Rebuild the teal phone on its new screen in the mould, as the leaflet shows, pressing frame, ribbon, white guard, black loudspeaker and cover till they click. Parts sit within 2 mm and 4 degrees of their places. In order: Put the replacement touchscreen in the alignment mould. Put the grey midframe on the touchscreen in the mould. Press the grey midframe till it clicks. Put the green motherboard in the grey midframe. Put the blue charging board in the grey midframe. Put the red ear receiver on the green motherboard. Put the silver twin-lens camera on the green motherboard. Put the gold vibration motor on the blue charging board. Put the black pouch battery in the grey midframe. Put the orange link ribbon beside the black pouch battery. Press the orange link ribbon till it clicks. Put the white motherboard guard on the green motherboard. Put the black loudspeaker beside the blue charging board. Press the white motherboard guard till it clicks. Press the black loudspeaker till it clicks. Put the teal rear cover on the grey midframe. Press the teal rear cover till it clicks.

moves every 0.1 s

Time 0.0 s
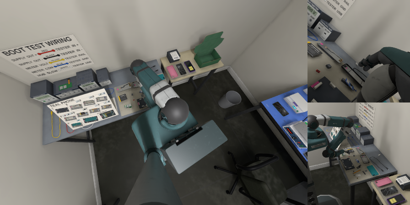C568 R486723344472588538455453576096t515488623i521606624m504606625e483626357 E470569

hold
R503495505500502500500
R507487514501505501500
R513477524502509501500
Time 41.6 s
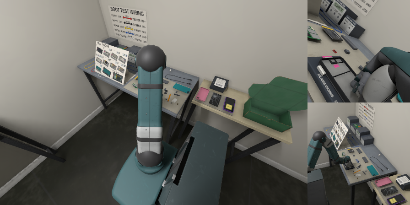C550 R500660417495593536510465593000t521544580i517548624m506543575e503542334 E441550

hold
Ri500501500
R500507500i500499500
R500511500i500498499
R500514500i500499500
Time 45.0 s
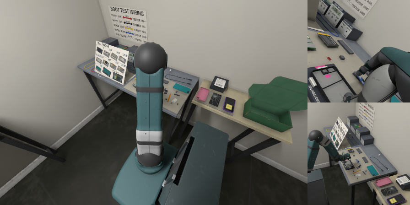C550 R500652417494594535510466594044t516508625i515590628m506543575e503537326 E441550

Rt498469502
Rt499488498
hold
hold
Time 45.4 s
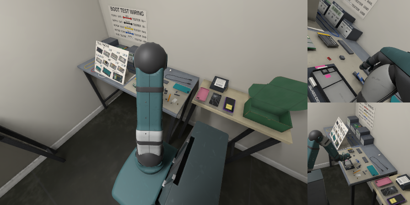C550 R500652417494594535510466594069t515488623i515601625m506543574e503537326 E441550

R495500507499504507500t500504501i500497500
R489501514499508515500t500511501i500489500
R482503521498513523500t500514501
R477503526497516529500t500512498i500494498
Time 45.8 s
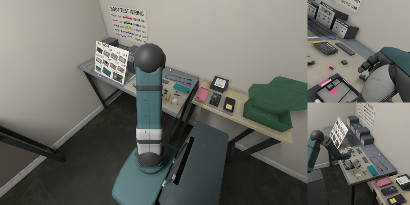C550 R493653424475591534531474592051t515500625i515590626m506543575e502539330 E441550

R474503528496518532500t500510493i500492488
R473503526496517530500t500512485i500489482
R478503520497514524500t501510484i501490484
R485502513498510516500t501509489i500498493
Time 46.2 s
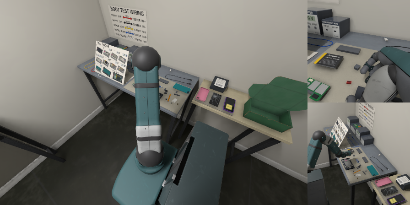C550 R482653434450578537557497582031t516515609i516577608m506543575e499544336 E441550

R492500506499505508500i500497498
hold
Rt500503499i500499500
R500500500t501507498i501495498m500500497
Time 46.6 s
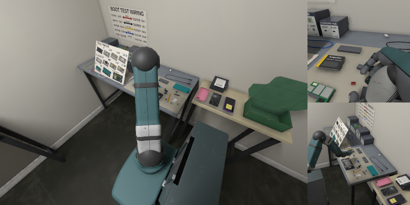C550 R481653435447576538559500581025t516520607i516576608m506544574e498545337 E441550

Rt500501499i500498499m500500499 B501500500
Rt500503500i501495499m500500498 B510500500
Rt500497501i500502501m500500502 B525500500
R498501501500500500500 B539500505
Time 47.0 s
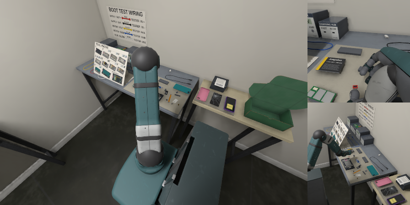C550 R480653435447576538559500581022t517521606i517573607m506543573e499545337 E441550

B545501510
B542501509
B531501508
hold
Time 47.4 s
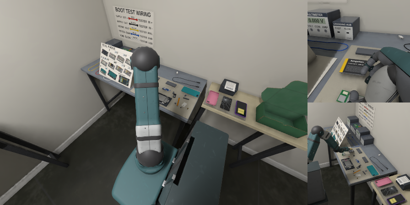C550 R481654434447576538559500581024t517520607i517575607m506544575e500545337 E441550

hold
hold
hold
hold
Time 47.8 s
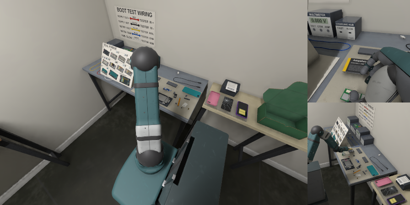C550 R481653434447576538559500581024t517520607i517575607m506544575e498545337 E441550

R500500500
hold
hold
hold
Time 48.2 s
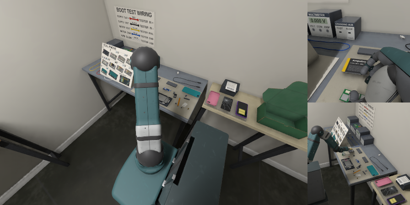C550 R481653435447576538559500581024t517520607i517575607m506544575e498545337 E441550

hold
R499508499 B500500500
R498515499501500501500
R499516500
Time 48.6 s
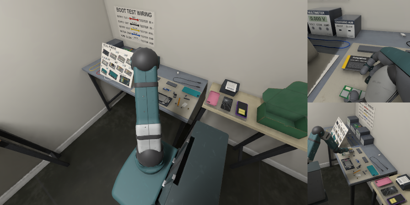C550 R480657434447575539559500581024t517520607i517575607m506544575e498547339 E441550

R500513500
R500507500
hold
hold
hold
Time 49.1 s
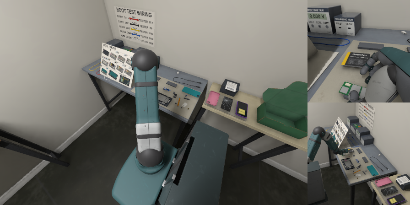C550 R480660435447575539559500581024t517520607i517575607m506544575e498549342 E441550

R500507500
R500514500
R500515500
R500511499
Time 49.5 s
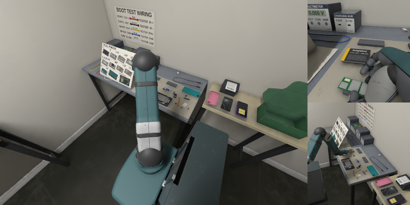C550 R480664434447575539559500581024t517520607i517575607m506544575e497552345 E441550

R500506499
hold
hold
Rt499499500
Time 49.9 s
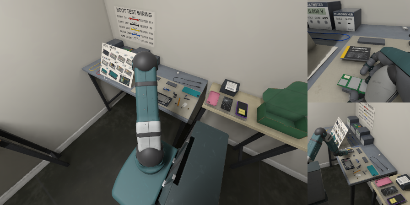C550 R480666434447575539559500581024t517520606i517575607m506544575e497552346 E441550

Rt500505500i500495500
Rt500504500
Ri500495500
Rt499497500i500495500
